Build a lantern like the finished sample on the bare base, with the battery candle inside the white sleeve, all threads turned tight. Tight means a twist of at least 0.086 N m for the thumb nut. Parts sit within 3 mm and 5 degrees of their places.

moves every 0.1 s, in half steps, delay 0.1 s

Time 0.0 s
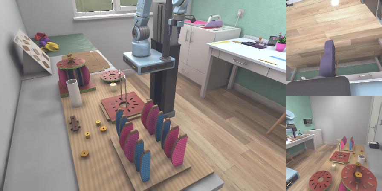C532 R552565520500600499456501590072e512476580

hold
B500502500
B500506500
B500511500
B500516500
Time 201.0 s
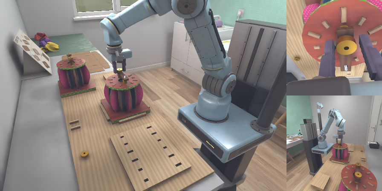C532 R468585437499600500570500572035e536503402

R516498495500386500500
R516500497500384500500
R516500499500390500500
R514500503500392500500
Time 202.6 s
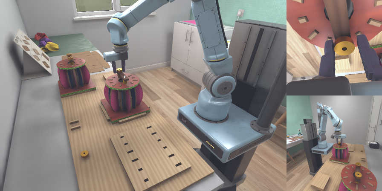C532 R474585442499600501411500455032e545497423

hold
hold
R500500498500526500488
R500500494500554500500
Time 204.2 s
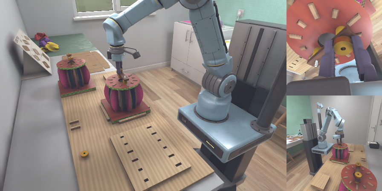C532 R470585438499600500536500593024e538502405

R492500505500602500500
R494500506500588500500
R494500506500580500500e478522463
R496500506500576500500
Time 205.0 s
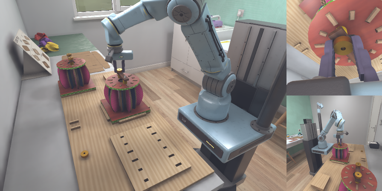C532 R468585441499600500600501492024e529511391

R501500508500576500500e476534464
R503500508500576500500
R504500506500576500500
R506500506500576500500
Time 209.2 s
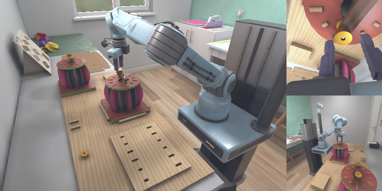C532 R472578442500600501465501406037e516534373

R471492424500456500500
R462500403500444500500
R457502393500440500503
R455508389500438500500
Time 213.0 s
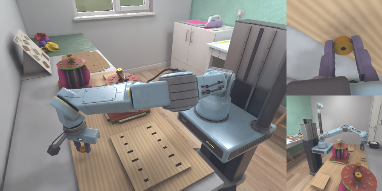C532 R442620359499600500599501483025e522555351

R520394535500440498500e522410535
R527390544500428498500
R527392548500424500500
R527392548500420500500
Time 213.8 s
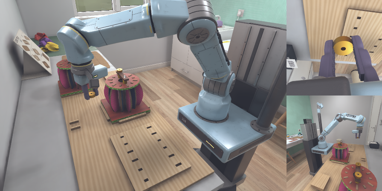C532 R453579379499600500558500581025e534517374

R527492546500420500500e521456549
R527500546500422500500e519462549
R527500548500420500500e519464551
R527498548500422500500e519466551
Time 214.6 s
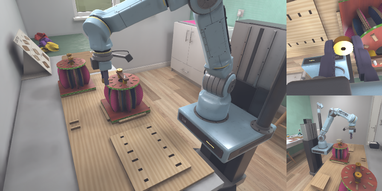C532 R465578400499600500444499583025e543502397

R527498548500420500500
R527500548500422500500
R527500546500422500500
R527500546500422500500
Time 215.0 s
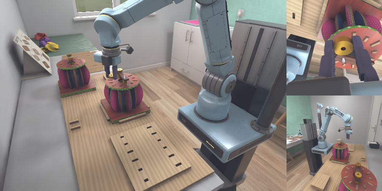C532 R471578410499600500407499536025e547497407

R527500548500420500500
R527498548500422500500
R527498546500422500500
R527500544500424500500
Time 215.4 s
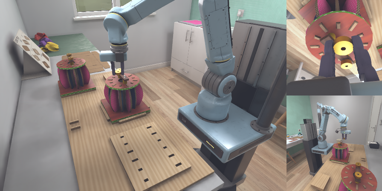C532 R477578421499600500403499476025e552494414

R524500540500432500500
R516500529500452500500
R509500517500474500500
R504500506500488498500
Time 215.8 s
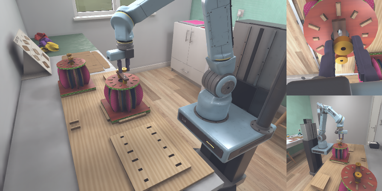C532 R481578427499600500418499442025e555493418

hold
hold
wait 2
R498502500
R498504498
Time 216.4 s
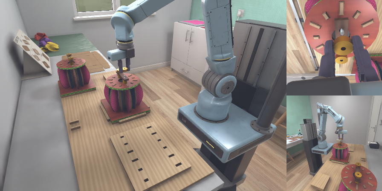C532 R481578427500600500419500441025e555493418

R498508498
R500510500
R500510500
R500508500
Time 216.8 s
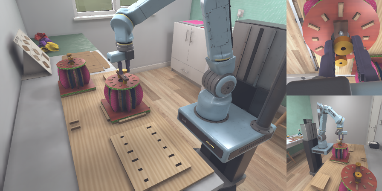C532 R481580427500600500419500441025e554494418

R500508500e497500492
R500510500
R500510498
R500510500
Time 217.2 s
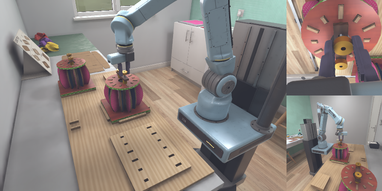C532 R481582427500600500419500441025e553494417

R500510500
R500510500
R500510500
R500510500
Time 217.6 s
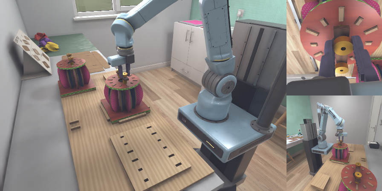C532 R481584427500600500419500441025e552494417

R500500500
hold
hold
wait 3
R502500496500526500500
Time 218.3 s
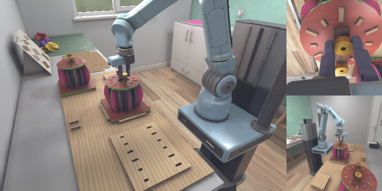C532 R481584427499600500419500441025e552494417

R504500494500554500500
R505500490500578500500
R503500490500592500500
R501500488500598500500
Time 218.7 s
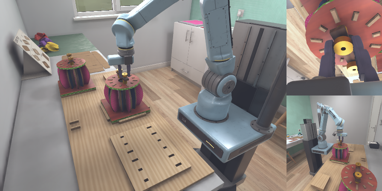C532 R482584426499600500400499491025e552494415

R501500488500600500500
R499500488500602500500
R495500490500602500500e496504474
R493500490500606500500e492506469
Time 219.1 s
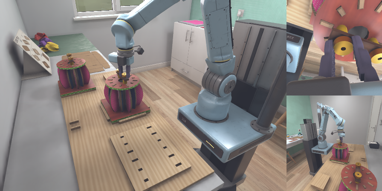C532 R481584424499600500422499563025e552495411

R493500492500608500500e492508469
R490500493500608500500
R488500495500612498500
R488500499500616500500
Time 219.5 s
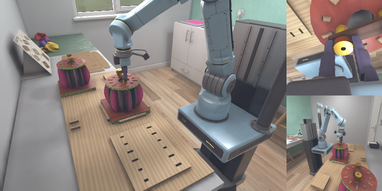C532 R479584422499600500495500600025e550497404

R488500501500612500500
R490500503500614500500e481520453
R492500505500616500500e479524447
R494500508500616500500e477528444
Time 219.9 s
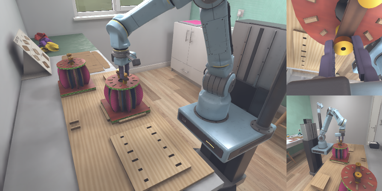C532 R476584423499600501573500568025e546501394

R495500510500612500500e475532446
R497500512500616500500e474536444
R499500512500612500500e472540444
R501500512500612500500e470546444
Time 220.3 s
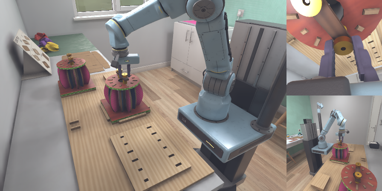C532 R476584426499600501599501489025e540509382

R505500510500616500500e470552442
R507500510500614500500e468556444
R509500509500614500500e465562448
R512500507500612500500e467564452
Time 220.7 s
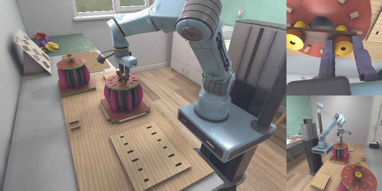C532 R477584428500600500555500416025e533521369

R512500505500614500500e465568454
R512500503500606500500
R510500501500588500500
R508500501500562500510
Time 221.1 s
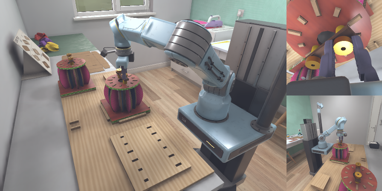C532 R479584428500600500480500402025e526535361

R504500500500532500500
hold
hold
hold
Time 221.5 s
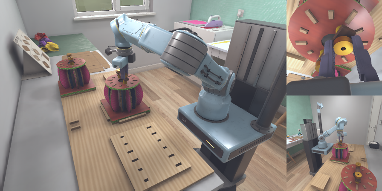C532 R480584428500600500466500406025e525537360

R500500500500500500500
R500500500
hold
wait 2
R498500504500474500500
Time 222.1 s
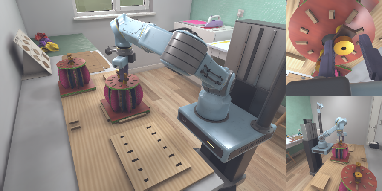C532 R480584428500600500466500406035e525537360

R496500506500444500500
R490498505500416500500
R486500501500394500500
R484500497500388500500
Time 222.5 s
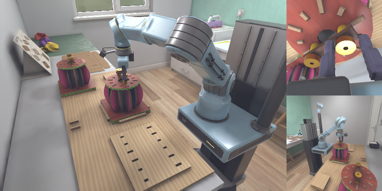C532 R478584429500600500526500403035e530526366

R486498493500388500500
R489500489500388500500
R491500487500386500500e531450550
R493498486500386500500e529454550
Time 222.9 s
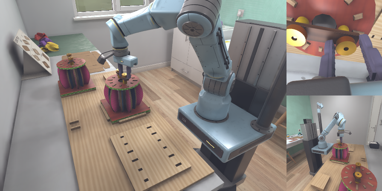C532 R475584427500600500591500457035e537513378

R495498484500388500500e529456552
R501500484500386500500e528458556
R505500484500388500500e527464554
R507500486500388500500e525468552
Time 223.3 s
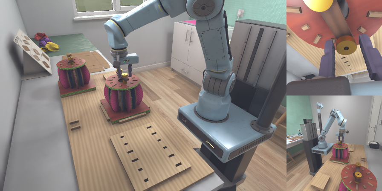C532 R475584424499600500591500542035e543504390

R509500487500386500500e523472552
R513500489500386500500e523474550
R516498493500386500500e523478546
R516500497500388500500e519482541
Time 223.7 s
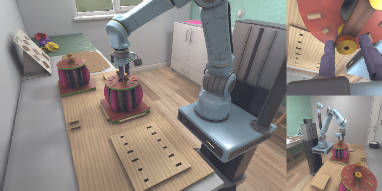C532 R477584421499600500527500596035e548498400

R516500499500386500500e518486539
R516500503500388500500
R516500505500392500500
R511500509500394500500
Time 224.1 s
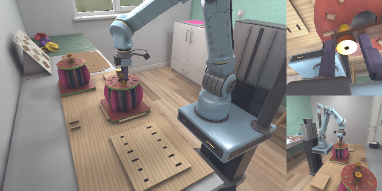C532 R481584422499600500445499583035e552495409

R509500511500396500500
R507500512500396500500
R505500514500400500500
R503500514500402500500
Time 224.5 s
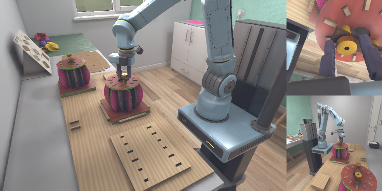C532 R483584424499600500402499520035e553494414

R501500514500400500500
R497500514500406500497
R493500510500422500500
R492500503500440500500
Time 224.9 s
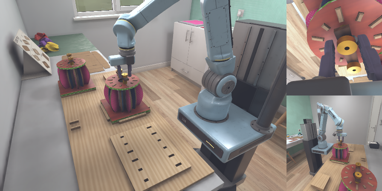C532 R482584427499600500412499452032e553494417

R494500502500468500500
hold
R500500500
hold
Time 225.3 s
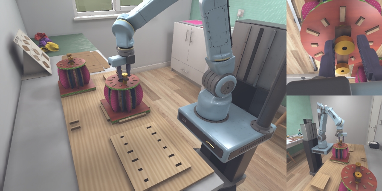C532 R481584427499600500420500440032e552494418

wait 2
R500500496500526500490e499500488
R502500494500556500500
R503500490500578500500
R503500492500592500500
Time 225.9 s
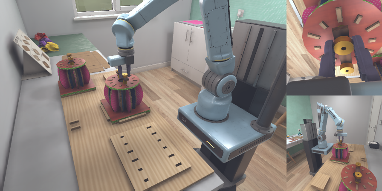C532 R481584426499600500406499466025e552494415

R501500490500596500500
R499500490500598500496
R497500490500602500500
R495500492500602500500
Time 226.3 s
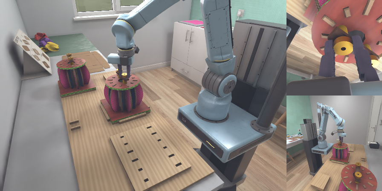C532 R481584424499600500407499538025e552494412

R495500492500606500500e494508472
R492500494500606500500e492508467
R490500493500610500500e488510467
R488500497500610500500e486512467
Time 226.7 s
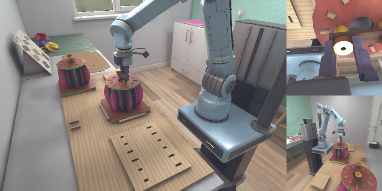C532 R480584423499600500463500593025e550496406

R488500499500612500500e484514463
R488500501500614500500e483516459
R488500503500614500500e481520455
R490500505500616500500
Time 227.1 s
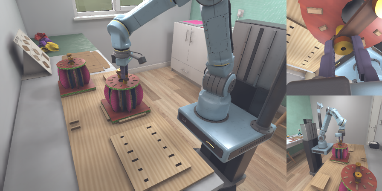C532 R477584423499600500547500588025e547500397

R492500507500612500500
R493502510500612500500
R495500510500614500500e472538440
R497500510500612500500e470544436
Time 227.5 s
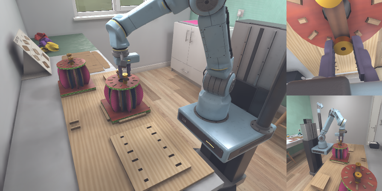C532 R476584425499600500598501521025e542506385

R501500512500616500500
R505502510500616500500
R507500510500612500500
R509500509500614500500
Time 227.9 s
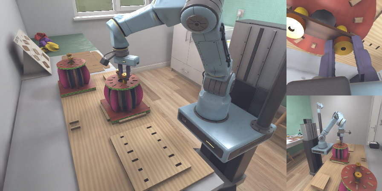C532 R476584427499600500578501438025e535517372

R510500507500612500500e463568450
R512500505500614500500
R512500503500608500500
R510500501500588500500
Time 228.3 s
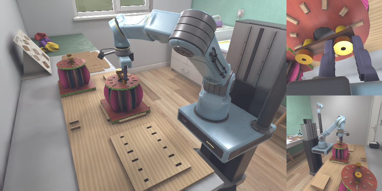C532 R479584428499600500503500400025e528532362

R506500500500560500510
R504500500500532500500
hold
hold
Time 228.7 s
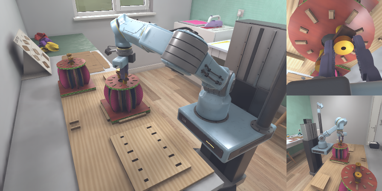C532 R480584428499600500466500406035e525537360

hold
hold
R498500504500474500500
R494500506500444498500
R490500505500416500500
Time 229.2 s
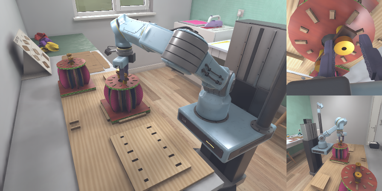C532 R480584429500600500479500402035e527533362

R486500503500396500500
R486500497500390500500
R484500493500386500500e531440544
R487498489500384500500e531444546
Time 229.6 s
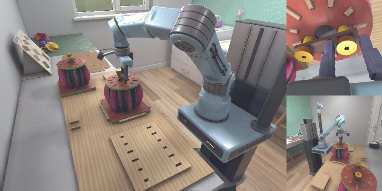C532 R477585429500600500554500416035e533519372

R491498487500384500500
R493500486500386500500
R497500484500388500500
R501500482500386500500
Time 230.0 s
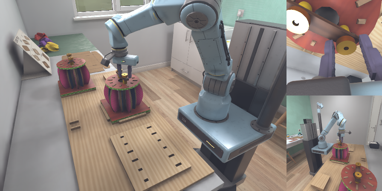C532 R474585426500600501599500488035e540508384

R505498484500386500500
R507500486500386500500e525470548
R509500487500386500500e523474546
R513500489500386500500e523476546
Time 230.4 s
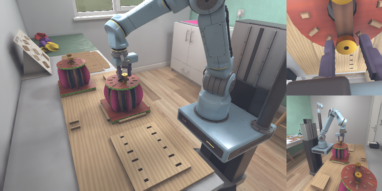C532 R476585423499600500572500569035e546500395

R514500493500388500500e521480545
R516500495500386500500e521482543
R516498499500386500500e520484539
R516500503500390500500e516486535
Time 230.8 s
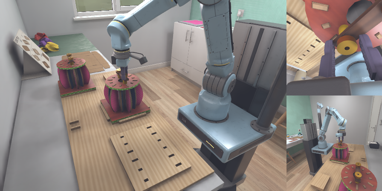C532 R479584421499600500493500600035e550496405

R516500507500392500500e514490531
R513500509500394500500
R511500511500398500500
R507500512500398500500
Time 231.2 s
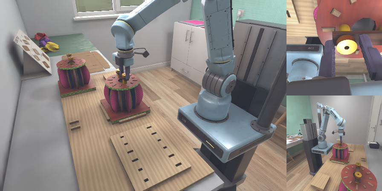C532 R482585423499600500422499563035e553494411

R505500514500398500500
R501500514500402500500
R499500514500402500500
R497500514500406500497
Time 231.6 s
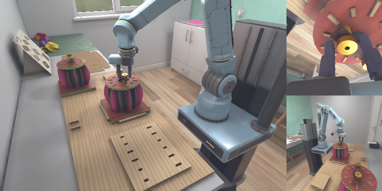C532 R483585426499600500400499492035e553494416

R493500510500420500500
R492500505500440500500
R494500502500468500500
hold
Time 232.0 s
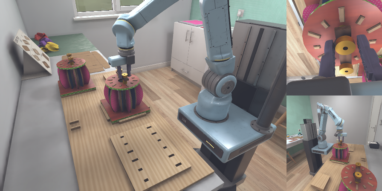C532 R481585427499600500419500442032e552494418

hold
R500500500500500500500
hold
hold
R502500496500526500490
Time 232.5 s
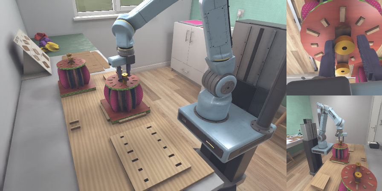C532 R481584427499600500420500440032e552494418

R503500492500556500500
R503500490500578500500e499500482
R501500490500592500500e499502480
R499500490500598500500e499502482
